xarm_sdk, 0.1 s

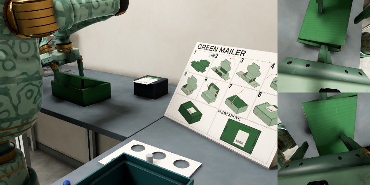R 365 12 99, 12 -1 -99, 99 -7 12, 110. L 399 126 83, 9 -55 -83, -99 5 -14, 0. Base. Camera -390 -905 392, 77 56 -30, 59 -81 -1
right.set_servo_cartesian([365.3, 11.9, 99.1, 172.8, -0.2, 86.0])
right.set_gripper_position(850)
left.set_servo_cartesian([398.5, 126.2, 82.8, -170.7, -32.8, -97.7])
left.set_gripper_position(0)
base.move(0.0, 0.0, 0.0)

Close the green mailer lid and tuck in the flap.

right.set_servo_cartesian([357.8, 13.2, 88.7, 175.7, -0.4, 86.0])
right.set_gripper_position(846)
left.set_servo_cartesian([398.5, 127.1, 73.2, -171.1, -31.7, -97.5])
